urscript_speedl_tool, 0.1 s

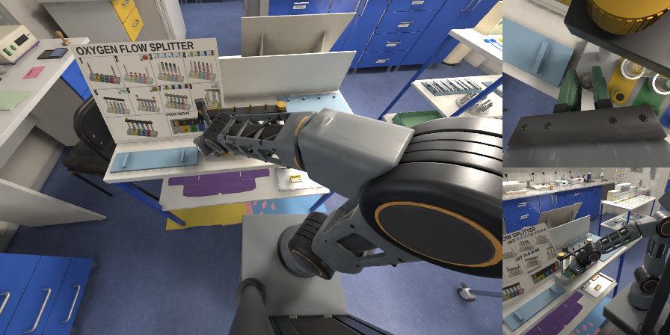R -140 428 353, -41 77 49, 77 0 64, 19. Base. Camera 495, 0 86 52, 100 0 0

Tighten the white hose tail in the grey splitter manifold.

speedl(in_tool([0.000, -0.002, -0.004, 0.39, 0.00, -0.47]), a=5)
rq_move(203)
set_base([0.000, 0.000, 0.00])
